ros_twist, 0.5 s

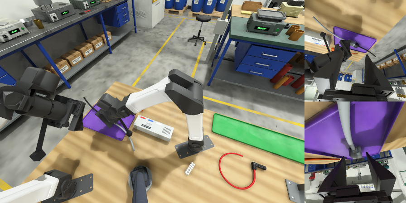R 320 79 38, 53 45 -72, -64 77 2, 60. L 221 196 208, 34 -23 -91, 54 84 -1, 62. Camera -87 -23 640, 60 -19 -77, -31 -95 0

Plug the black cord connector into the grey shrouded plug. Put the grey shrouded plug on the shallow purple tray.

right_twist: {linear: {x: -0.052, y: -0.080, z: 0.202}, angular: {x: 0.14, y: -0.08, z: -0.01}}
right_gripper: {position: 0.075}
left_twist: {linear: {x: 0.000, y: 0.000, z: 0.000}, angular: {x: 0.00, y: 0.00, z: 0.00}}
left_gripper: {position: 0.062}
